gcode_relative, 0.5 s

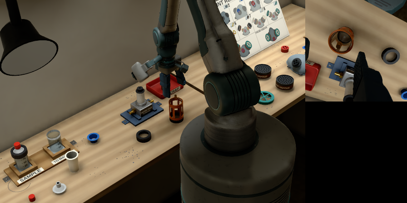R 461 -129 145, 1 1 -100, -12 99 1, 74. Base. Camera -734 884 1279, 63 -49 -60, -65 -76 -6

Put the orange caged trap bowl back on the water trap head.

G91 G1 X-11.3 Y-2.7 Z-2.3 A-0.6 B-0.3 C8.5 S74.0
